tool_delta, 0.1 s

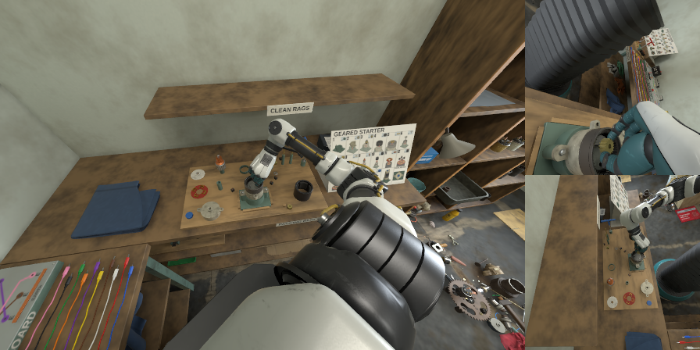R -17 561 458, -31 94 14, -38 1 -92, 8, tips 15 30 124, 16 62 125, 7 44 66, -10 41 59, -21 40 53. Base. Head -44 49. Camera 724, 0 75 66, 100 0 0

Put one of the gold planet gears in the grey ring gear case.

R501500501503498499492t501507498i501494498m500501499r500501499l500501499 B500500500 E501500
